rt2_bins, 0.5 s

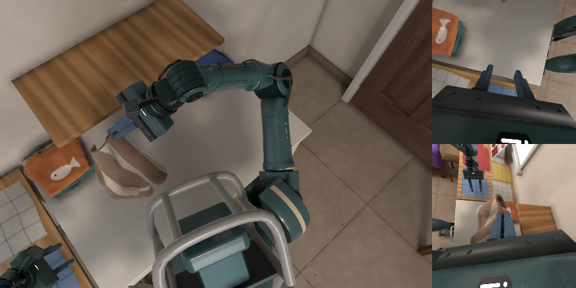R 377 -13 1293, 37 70 -61, 84 2 54, 4. L 358 286 962, 18 -52 -83, -98 -2 -20, 46. Base. Camera 2 39 1891, 32 -29 -90, -66 -75 1

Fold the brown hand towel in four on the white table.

0 128 127 132 130 129 128 255 128 128 128 128 128 128 149 128 128 128
